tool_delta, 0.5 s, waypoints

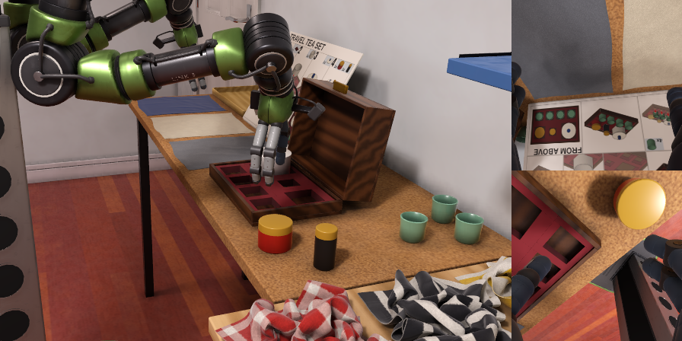R 39 355 968, -3 100 2, -33 1 -95, 84, tips 0 -51 145, 12 50 147, -12 50 147. L -142 310 1494, 26 97 2, -10 0 99, 126, tips 0 75 145, 12 -74 147, -12 -74 147. Base. Camera 1263, 1 35 94, 100 -3 0

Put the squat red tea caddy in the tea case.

R526554541499503486501t500500500i500501500m500500500 L500500500
